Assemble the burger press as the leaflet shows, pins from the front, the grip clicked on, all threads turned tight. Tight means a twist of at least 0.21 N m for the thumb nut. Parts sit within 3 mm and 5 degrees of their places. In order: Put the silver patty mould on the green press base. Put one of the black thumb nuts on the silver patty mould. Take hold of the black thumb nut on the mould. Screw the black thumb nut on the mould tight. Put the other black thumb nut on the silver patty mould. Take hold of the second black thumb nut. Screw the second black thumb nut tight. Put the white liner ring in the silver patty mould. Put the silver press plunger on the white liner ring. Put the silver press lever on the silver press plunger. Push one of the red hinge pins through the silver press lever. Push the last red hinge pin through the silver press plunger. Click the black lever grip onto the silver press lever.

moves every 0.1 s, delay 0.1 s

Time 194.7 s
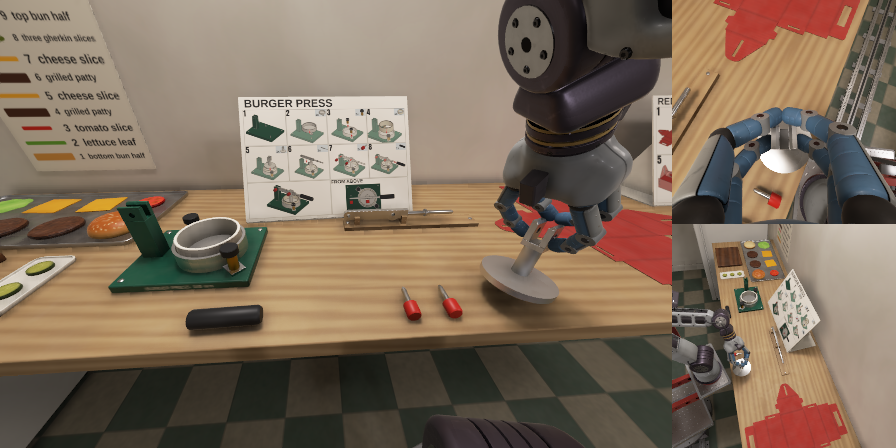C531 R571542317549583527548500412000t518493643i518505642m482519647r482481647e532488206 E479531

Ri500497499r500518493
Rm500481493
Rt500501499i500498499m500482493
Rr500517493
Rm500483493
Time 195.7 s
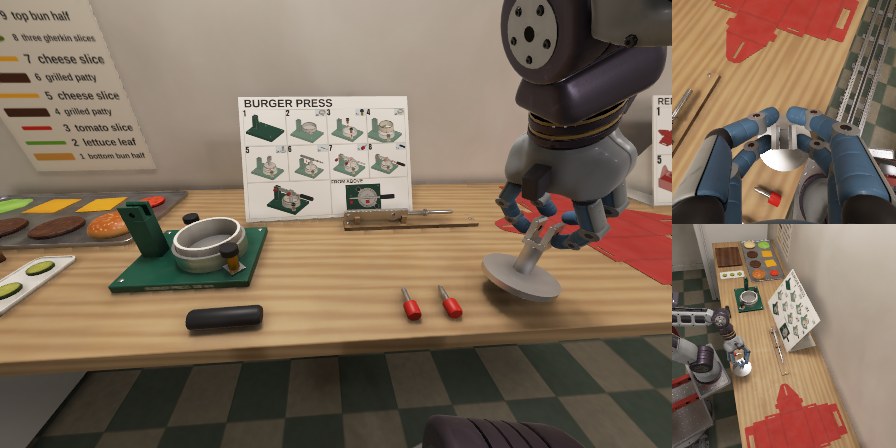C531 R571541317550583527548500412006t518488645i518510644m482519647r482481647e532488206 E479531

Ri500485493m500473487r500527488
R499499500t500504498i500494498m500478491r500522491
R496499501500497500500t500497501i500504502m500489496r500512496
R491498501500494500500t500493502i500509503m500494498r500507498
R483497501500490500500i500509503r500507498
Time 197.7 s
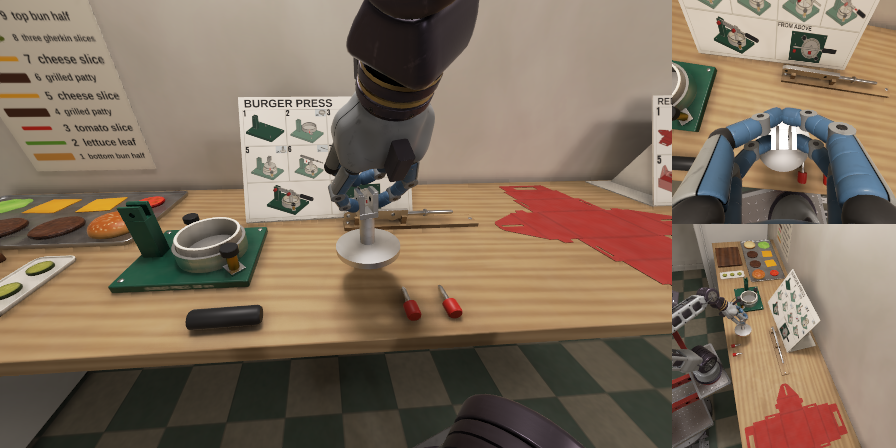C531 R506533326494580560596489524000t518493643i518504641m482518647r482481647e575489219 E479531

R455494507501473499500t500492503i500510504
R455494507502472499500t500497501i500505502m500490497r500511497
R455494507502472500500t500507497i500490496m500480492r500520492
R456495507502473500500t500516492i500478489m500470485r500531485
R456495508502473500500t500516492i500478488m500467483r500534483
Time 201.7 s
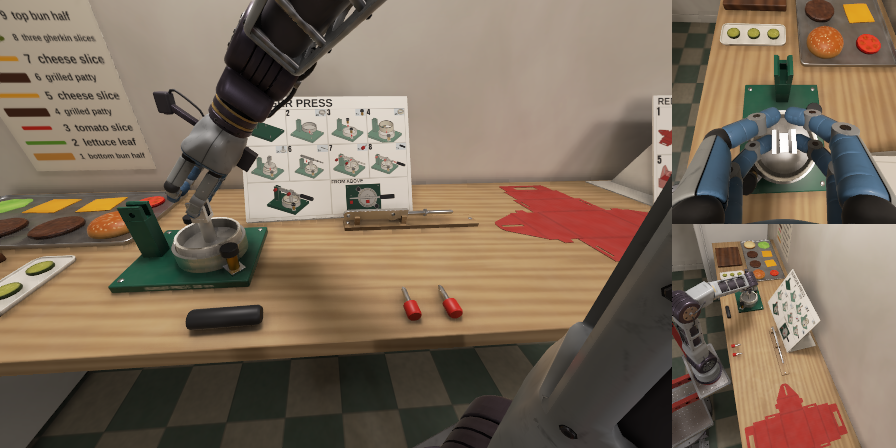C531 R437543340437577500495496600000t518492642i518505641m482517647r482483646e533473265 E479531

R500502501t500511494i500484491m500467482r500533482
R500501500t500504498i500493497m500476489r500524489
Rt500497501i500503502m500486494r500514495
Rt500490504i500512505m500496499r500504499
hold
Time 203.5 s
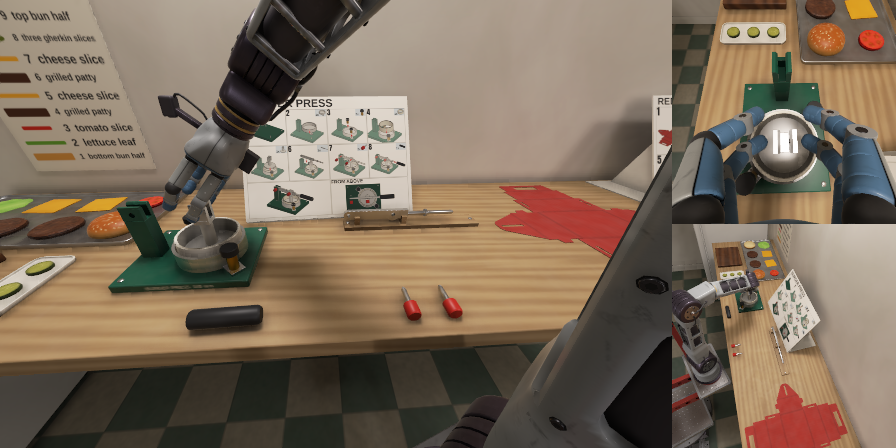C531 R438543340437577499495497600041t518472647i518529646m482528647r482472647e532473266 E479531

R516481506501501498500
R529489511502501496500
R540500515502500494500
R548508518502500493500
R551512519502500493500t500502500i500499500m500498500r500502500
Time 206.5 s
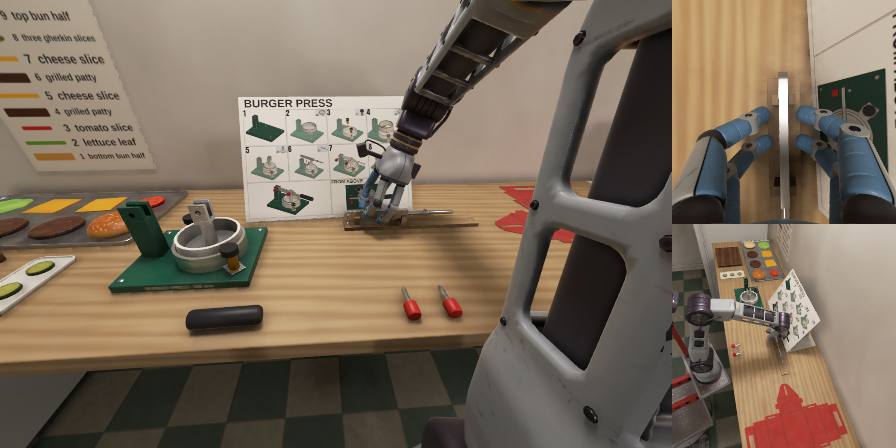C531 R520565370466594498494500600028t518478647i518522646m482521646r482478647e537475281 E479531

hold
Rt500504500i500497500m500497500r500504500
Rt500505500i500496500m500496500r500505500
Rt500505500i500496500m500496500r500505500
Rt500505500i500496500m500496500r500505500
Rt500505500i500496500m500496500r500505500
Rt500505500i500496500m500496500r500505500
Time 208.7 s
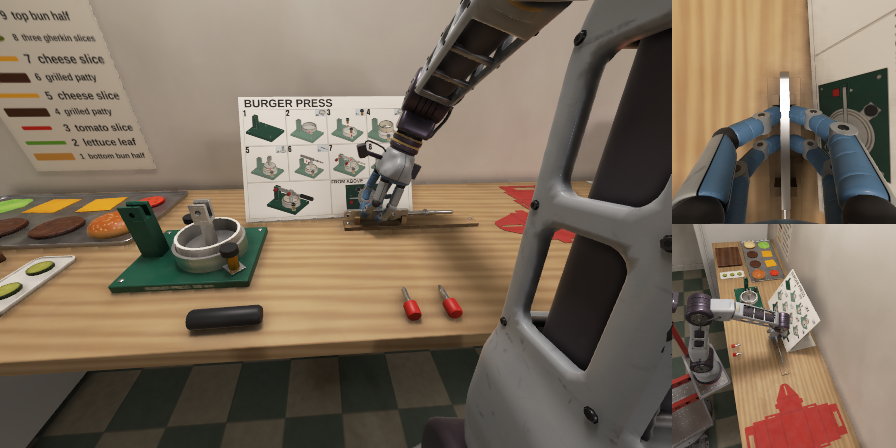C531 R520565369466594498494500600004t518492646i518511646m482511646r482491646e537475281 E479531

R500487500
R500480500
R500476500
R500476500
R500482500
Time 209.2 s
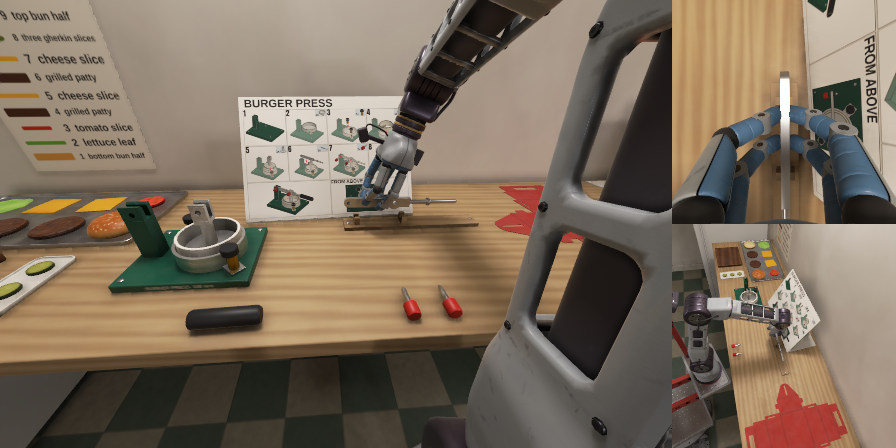C531 R520557370466594498494500600004t518492646i518511646m482511646r482491646e537475279 E479531

R500489500
R500495500
hold
hold
R494497497
R485495494500500499500
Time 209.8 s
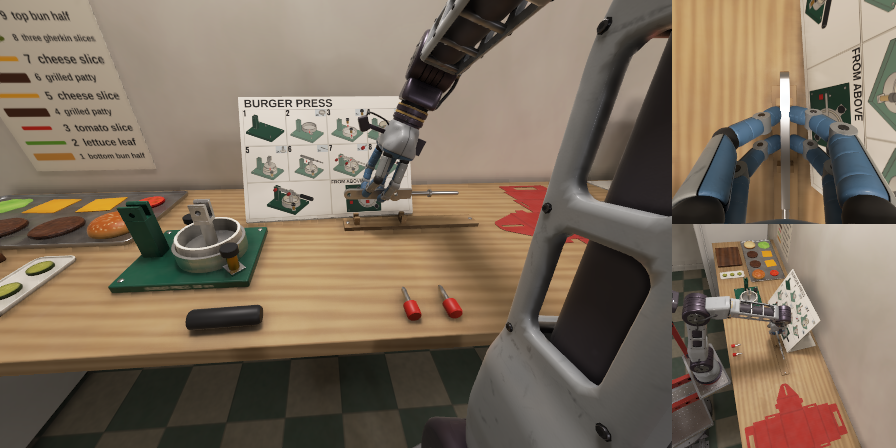C531 R520553370466594498494500600004t518492646i518511646m482511646r482491646e537475278 E479531

R472491490500500498500
R461488487500500498500
R454486485500500498500
R451487484500500498500
R450486483
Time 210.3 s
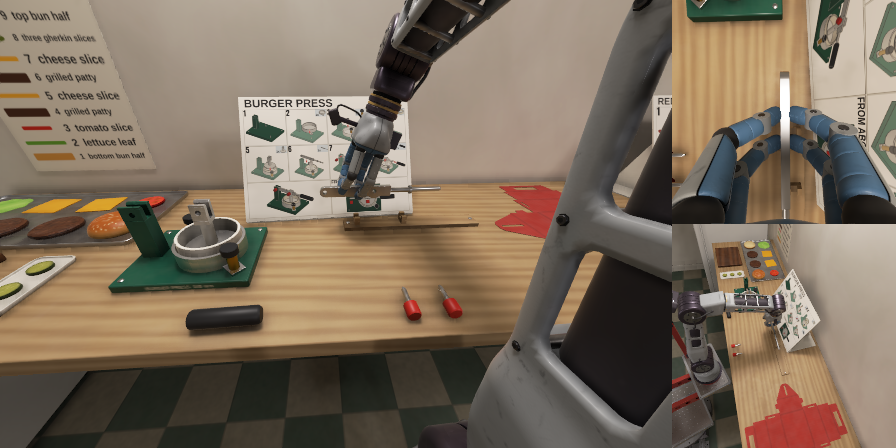C531 R504549364468595498494501600004t518492646i518511646m482511646r482491646e535474273 E479531

R451486483
R451487483
R451487483501499500500
R451487483
R451487484
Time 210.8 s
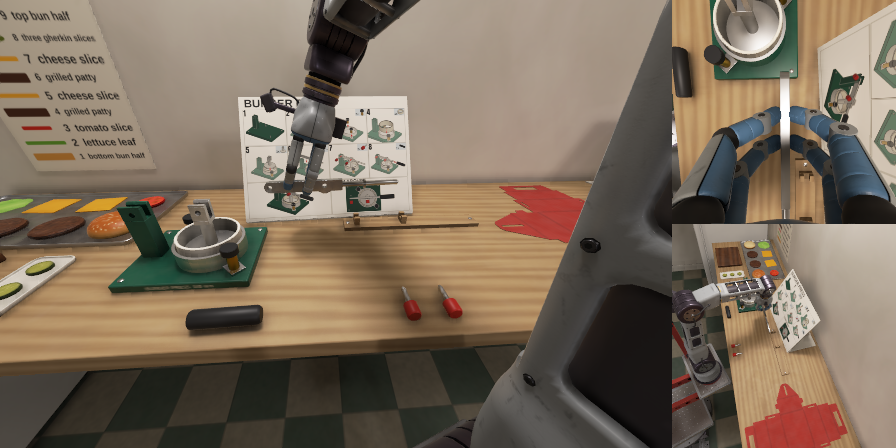C531 R478542356470595498494500600004t518492646i518511646m482511646r482491646e533474269 E479531

R450488484
R450488483
R450489483
R451490483500500501500
R451492484
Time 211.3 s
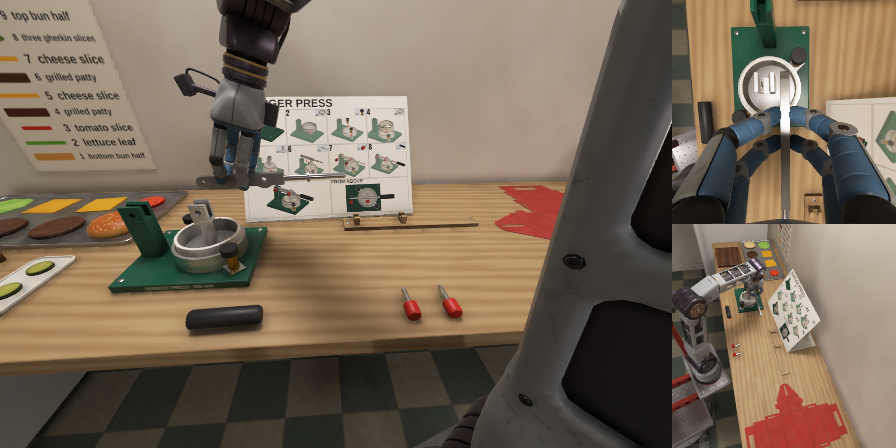C531 R452536347470595498493500600004t518492646i518511646m482511646r482491646e528474272 E479531

R453495484500500502500
R460501487t500523487m500465477r500535477
R470506490499500502500
R482508495
R493507497
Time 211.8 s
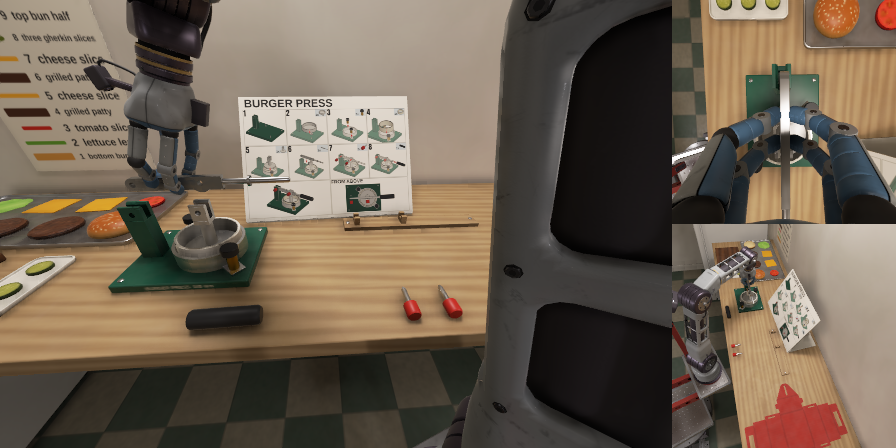C531 R429536340467595498493500600004t518492646i518511646m482511646r482491646e519476276 E479531

hold
R500501500
hold
hold
R501500501500499499500
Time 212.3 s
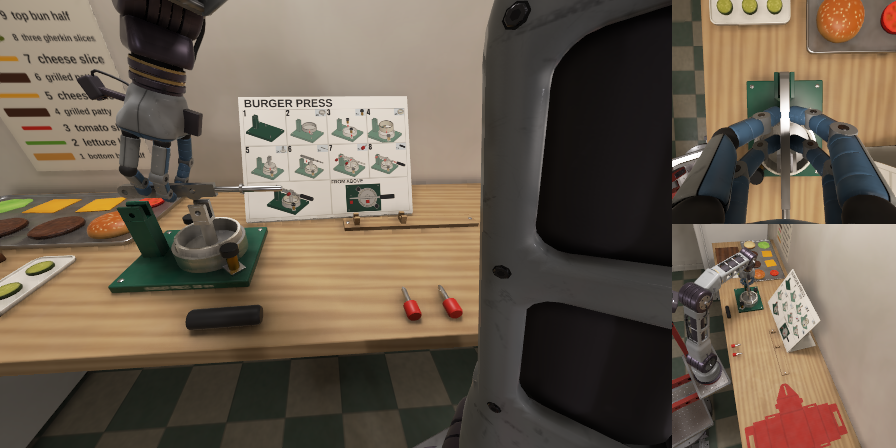C531 R427538339467594498493500600004t518492646i518511646m482511646r482491646e518476277 E479531

R501502501
R500505501500499499500
R500508500
R500512500
R500513500
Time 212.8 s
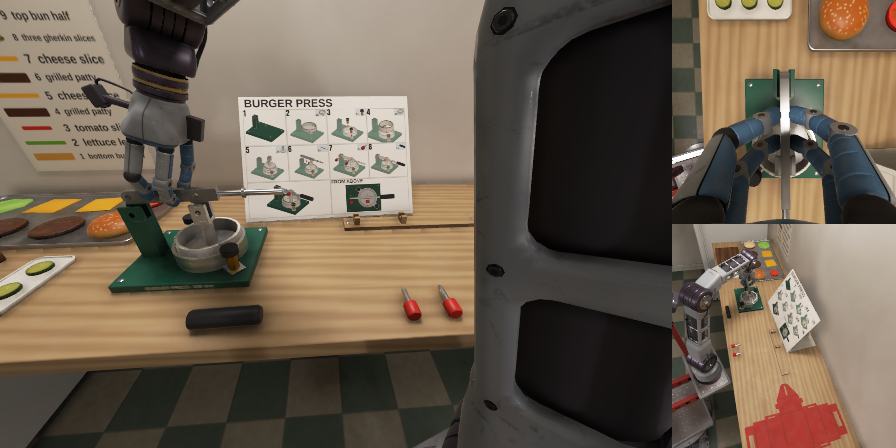C531 R428541340467594497492500600004t518492646i518511646m482511646r482491646e518476277 E479531

R500513499500501500500
R500512499
R500508500
R500505500500501499500
hold
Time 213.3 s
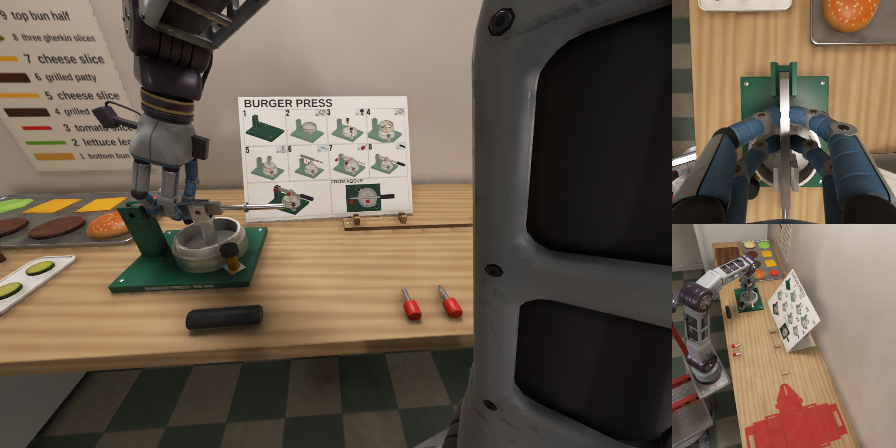C531 R427547339467594497493500600004t518492646i518511646m482511646r482491646e518476277 E479531

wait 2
R500501500500500500500t500512494i500481490m500480490r500519490
Rt500501500i500499500m500499500r500501500
Rt500499500i500501500m500501500r500499500
hold
R500501500t500500499m500500499r500500499
Rt500499500i500500499r500500499
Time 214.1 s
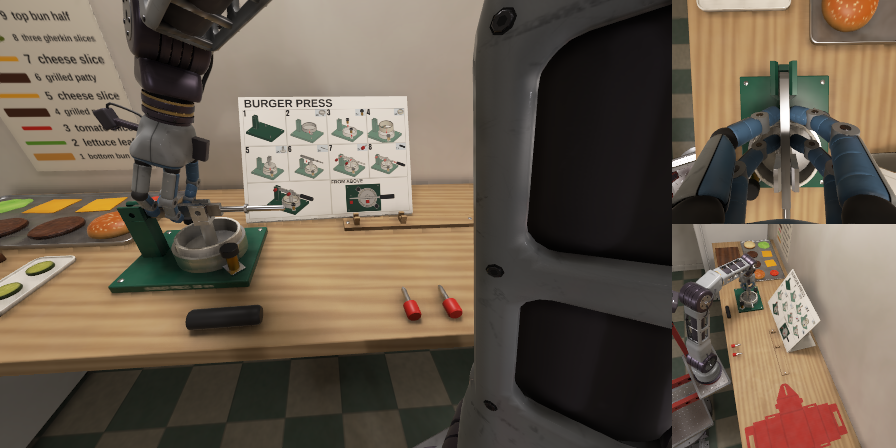C531 R427547339467594498494500600008t518490646i518513646m482513646r482489647e518476277 E479531

Rt500495500i500504500m500504500r500495500
Rt500491500i500508500m500508500r500491500
Rt500493500
Ri500503500m500503500r500496500
hold
Ri500499500
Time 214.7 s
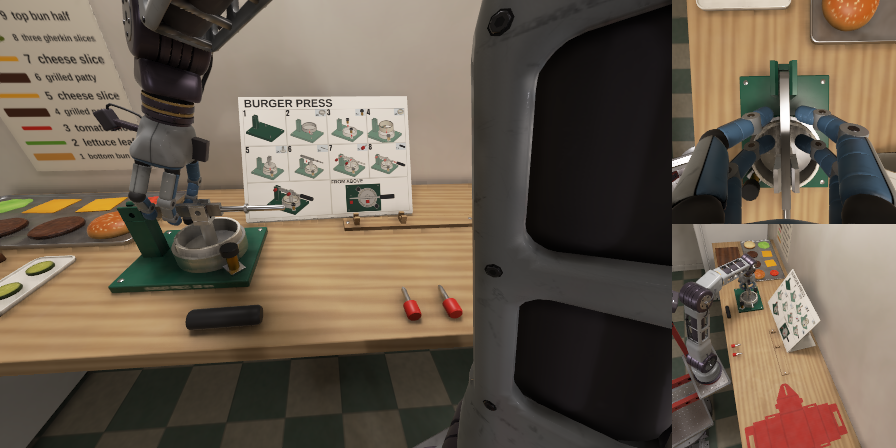C531 R427547339467594498494500600023t518481646i518520646m482520646r482481646e518476277 E479531

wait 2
R500494500
R502486499500501500500t500497500i500502500m500502500r500497500
R509479496499504499500t500493500i500506500m500506500r500493500
R518476493498508498500
R531481488497513497500
R541490484497518496500
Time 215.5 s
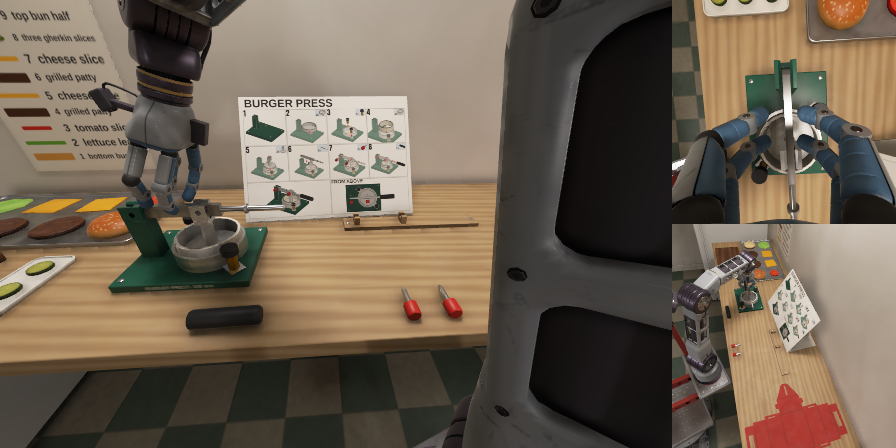C531 R431540338468595498499502600033t518475646i518524646m482524646r482476646e521475275 E479531

R547499482496521495500
R549504481496522495500
R550508481496522495500
R549509481496522495500
R549511482496522495500
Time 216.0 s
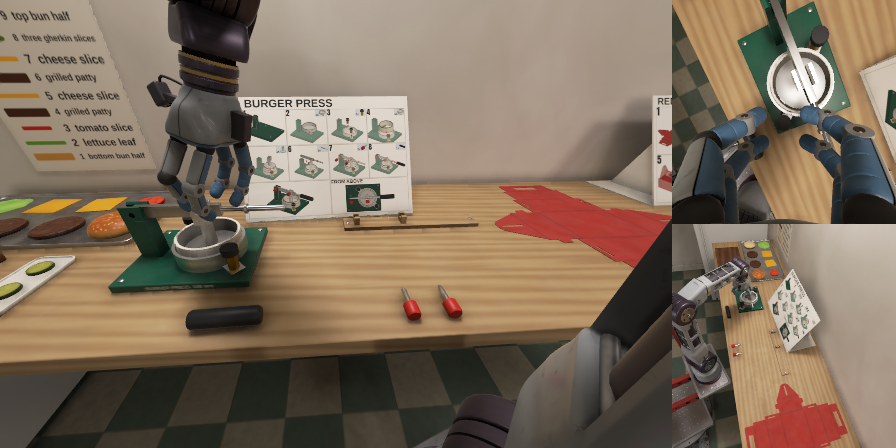C531 R455539329475597502535507593036t518474646i518525646m482525646r482474646e537473260 E479531

R548511481496522495500
R548512481496522495500
R548513482496522495500
R549513482497523495500
R548514482497523495500
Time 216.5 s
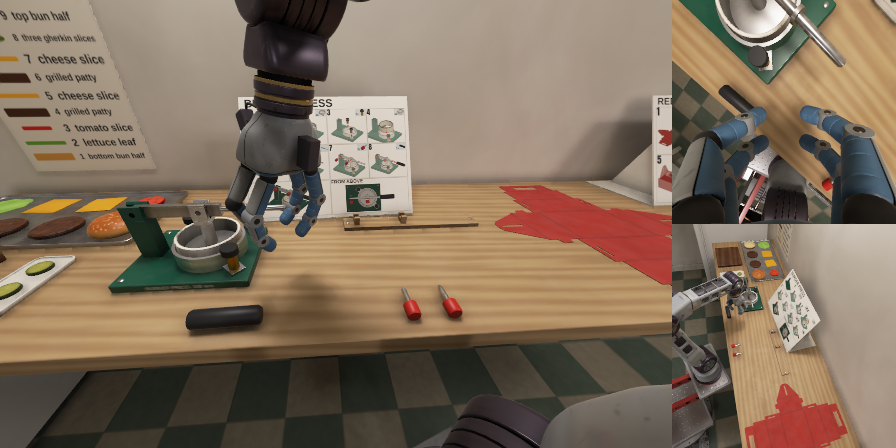C531 R481545319484599503570509571036t518474646i518525646m482525646r482474646e550476243 E479531

R548514482497522495500
R548514482497522495500
R548514482497522495500
R547515482497522495500
R546515483497521495500
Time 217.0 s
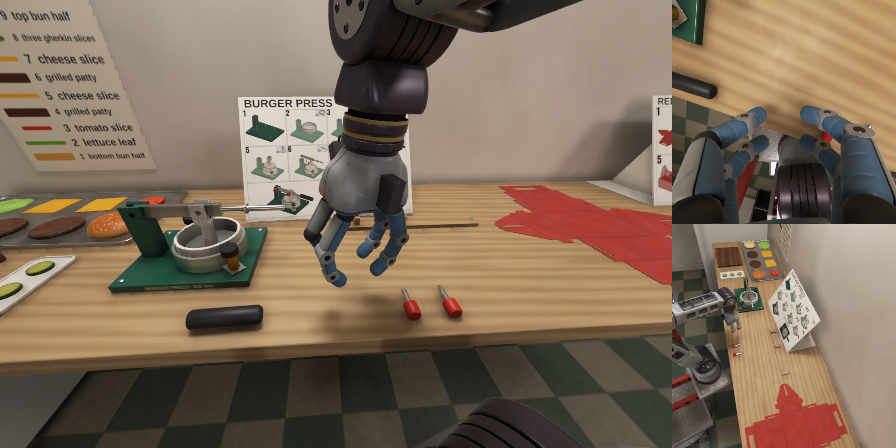C531 R506553309493600503593506537036t518474646i518525646m482526646r482474646e556482224 E479531

R542513484498520495500
R532510488498515496500
R522507492499510497500
R511504497
hold
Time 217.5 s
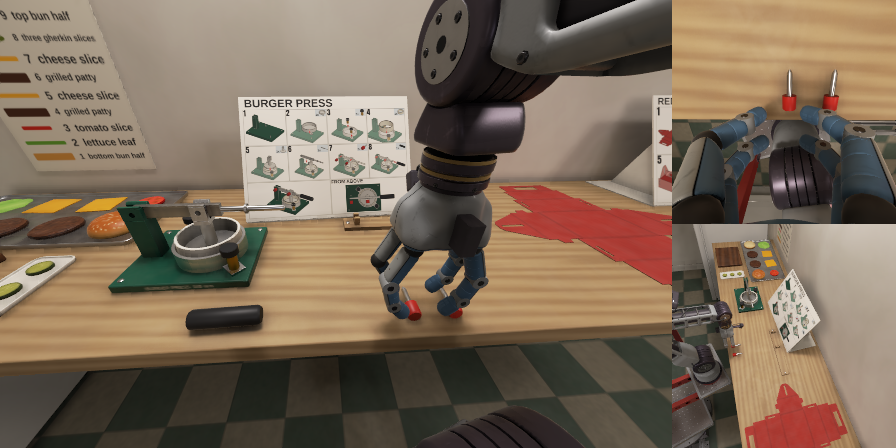C531 R525559301499600500600501506036t518474646i518525646m482526646r482474646e549487210 E479531

hold
hold
R500507500
R500516500
R500523500499500500500
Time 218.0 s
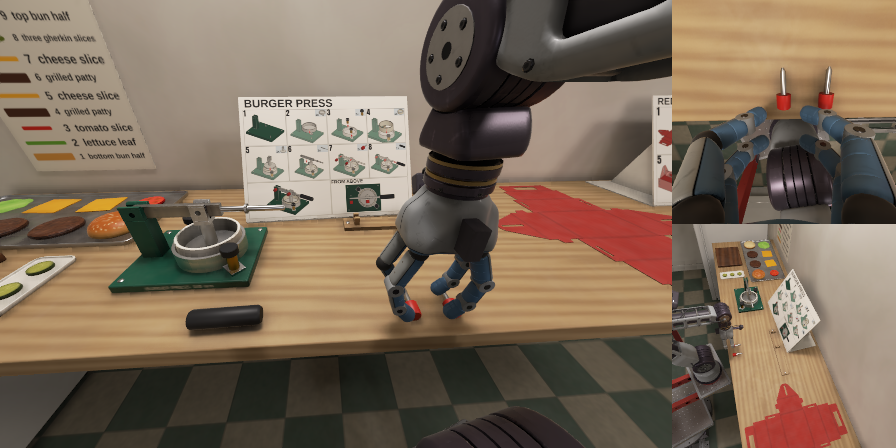C531 R526560301500600500600500506036t518474646i518525646m482526646r482474646e549487209 E479531

R500523500
R500518500
R500511499
R500505500
hold
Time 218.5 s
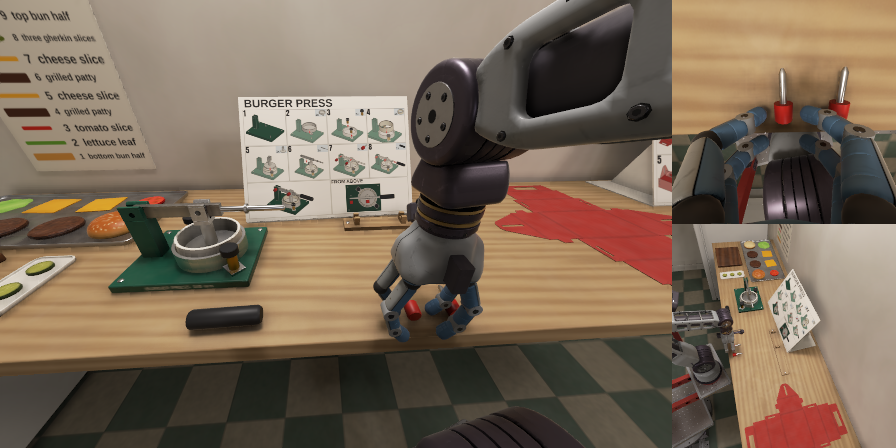C531 R526570301500600499600500506036t518474646i518525646m482526646r482474646e548486212 E479531

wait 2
Rt500503500i500498500m500498500r500503500
Rt500506500i500494500m500494500r500506500
Rt500509500i500491500m500491500r500510500
Rt500510500i500489500m500489500r500511500
Rt500505499i500492498m500492498r500509498
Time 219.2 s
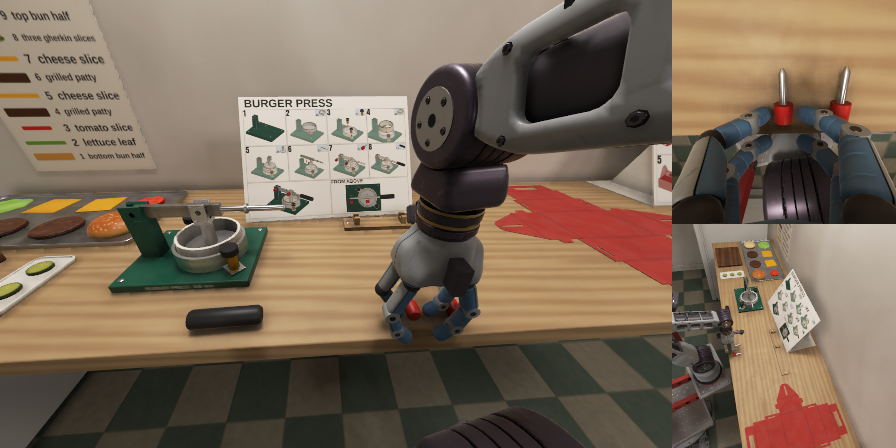C531 R526570301500600499600500506025t518480646i518521646m482521646r482479646e548486212 E479531

Rt500514494i500479491m500480491r500521491
Rt500523488i500468482m500470483r500530482
Rt500525487i500467481m500473484r500527483
Rt500526487i500465481m500476486r500524486
hold
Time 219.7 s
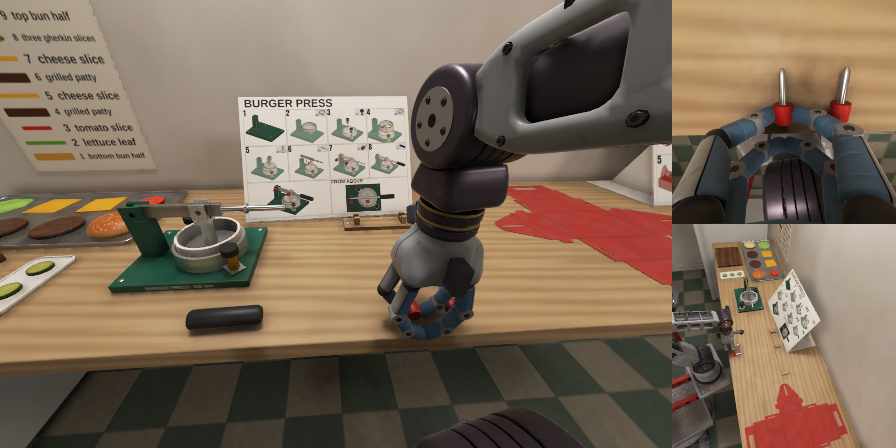C531 R526570301500600499600500506015t518485645i518515645m482505641r482495641e548486212 E479531

hold
Rt500524488r500523486
R500499500t500523488i500466481m500478487r500522486
R500497500
R500493500t500522489i500467482m500479488r500521487
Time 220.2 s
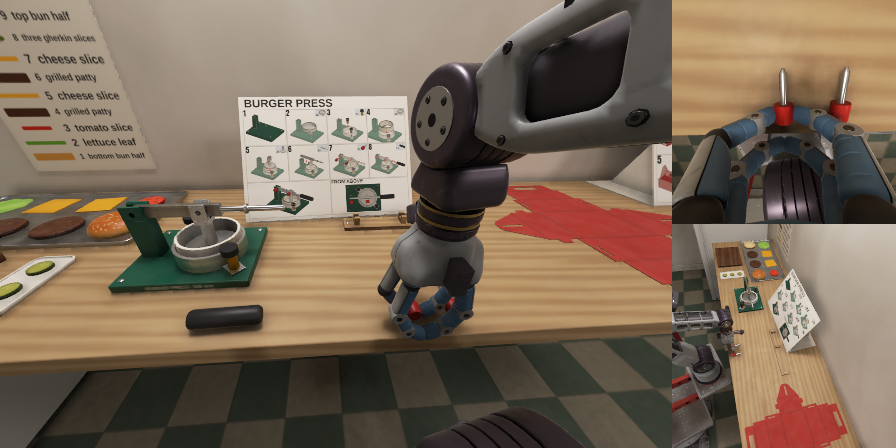C531 R526570301500600499600500506014t518485645i518516645m482505642r482495642e548486212 E479531

R500487500
R500481500
R500477500i500468483m500480488r500520488
R500478500
R500483500
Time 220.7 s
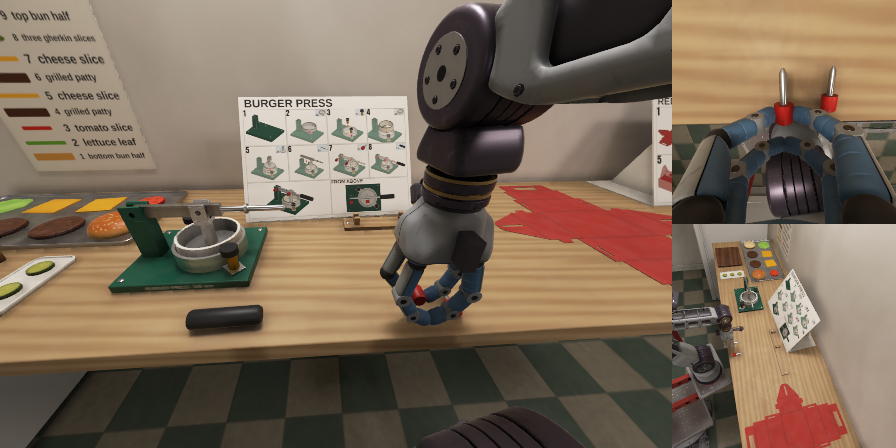C531 R526561301500600500600500506015t518485645i518516645m482505642r482495642e549487210 E479531

R500490500t500522490m500480489
hold
hold
R500500500
Rt500521490i500470485m500481490r500518490
R496500500t500520490i500471485m500482490r500517490
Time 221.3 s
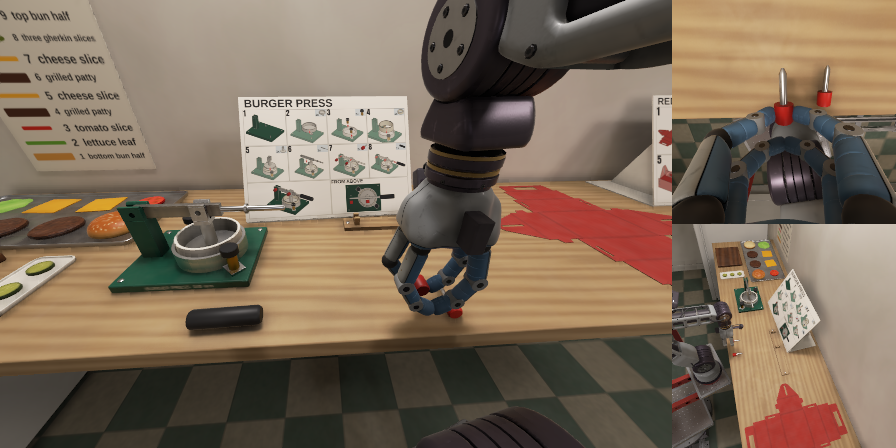C531 R526558301500600499600500506015t518485646i518516645m482505642r482495642e549487210 E479531

R489499501i500472486m500483491r500517491
R477498503t500519491
R463496504r500516491
R453495505
R448495506501500500500
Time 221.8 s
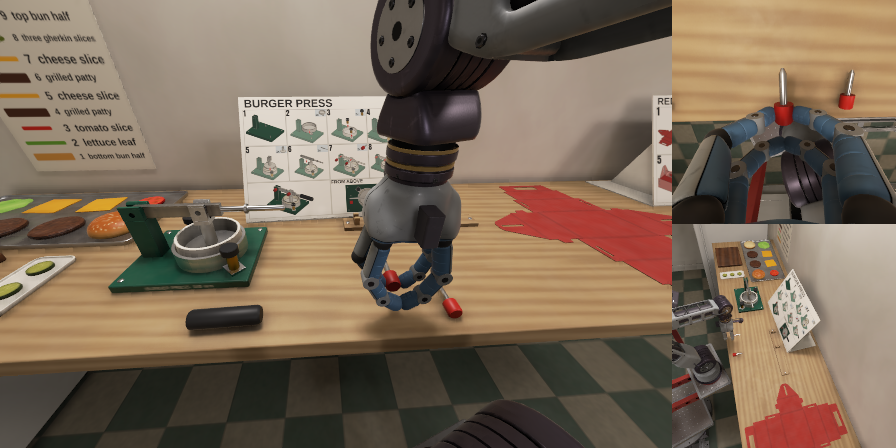C531 R515556302501600500600499506015t518485646i518516645m482505642r482495642e557485217 E479531

R446495506
R446495506i500473487m500484492
R446495506
R446495506
R446495506
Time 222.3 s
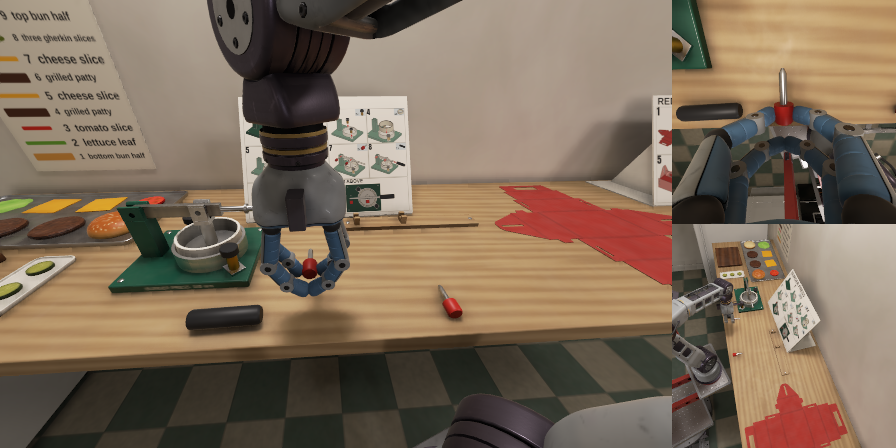C531 R487554305501600501600499506015t518485646i518516646m482506642r482495642e557477241 E479531

R446495506501500500500
R446495506
R446495506
R446495506
R446495506
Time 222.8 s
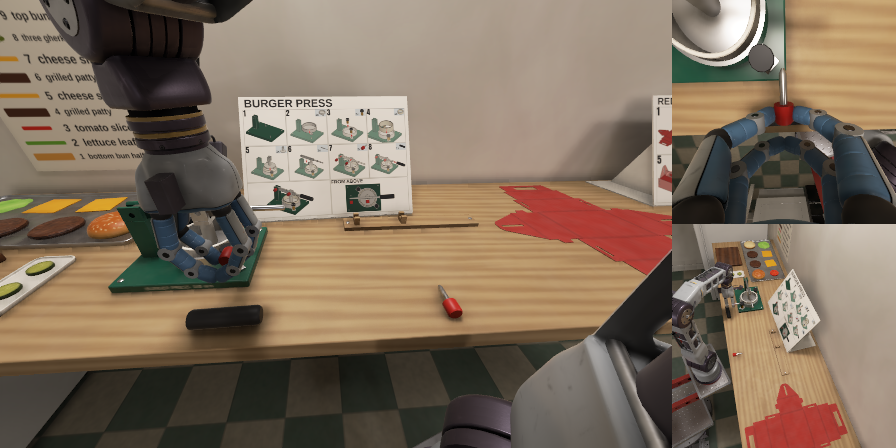C531 R458551309502600502600498506015t518485646i518516646m482506642r482495642e540473258 E479531

R446495506501500502500
R446495506
R447495506
R447495506
R452495507
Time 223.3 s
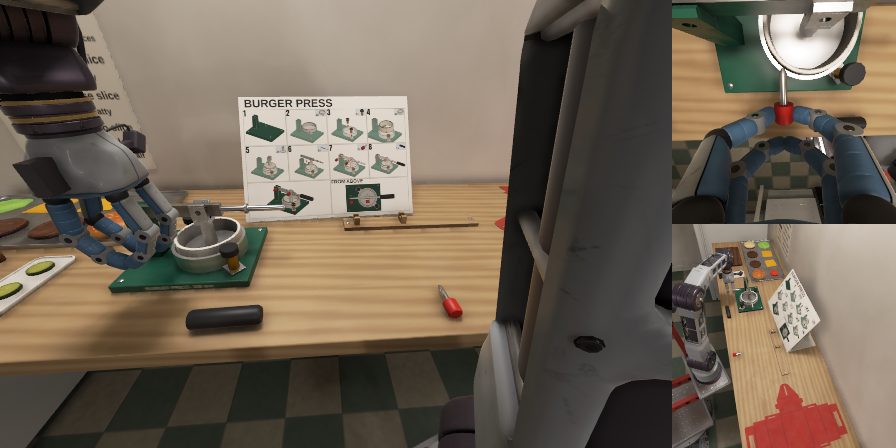C531 R430548312501600502600499506015t518485646i518516646m482506642r482495642e517475270 E479531

R460497508
R473498510
R486499509
R495499506501500501500
hold
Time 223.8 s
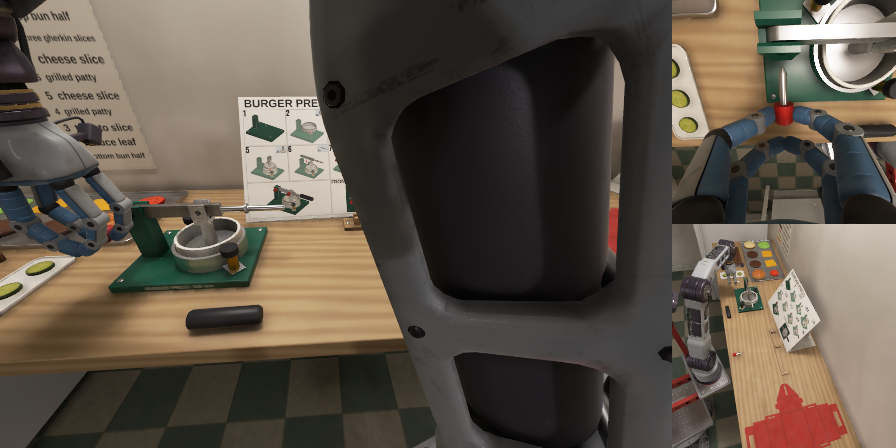C531 R415547316501600502600499506015t518485646i518516646m482506642r482495642e501480276 E479531

hold
hold
R500500502
R499499504
R499499507
R500500508
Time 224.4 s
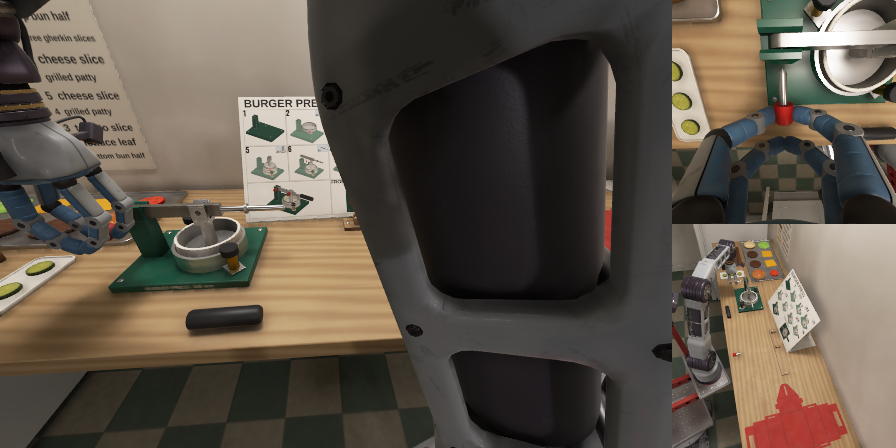C531 R415547318500600503600500506015t518485646i518516646m482506642r482495642e501480276 E479531

R500500507
R499500505
R499500504
R500500502
hold
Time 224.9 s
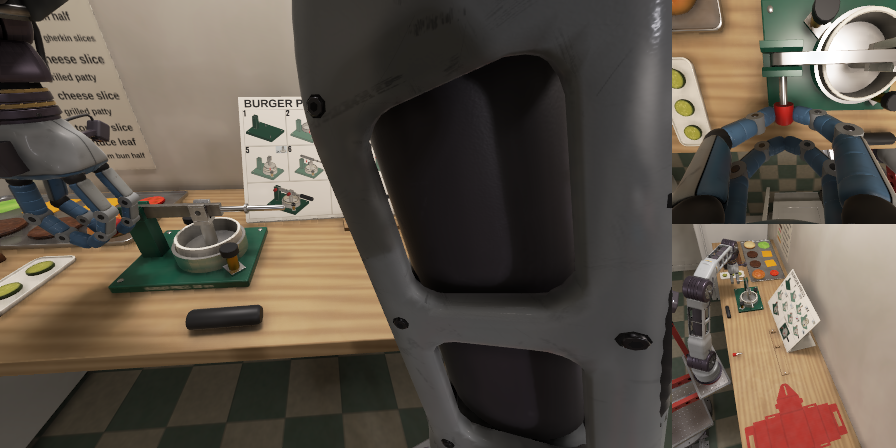C531 R414547321500600503600500506015t518485646i518516646m482506642r482495642e500481278 E479531

hold
R500500504
R500500508
R499500511
R499500512
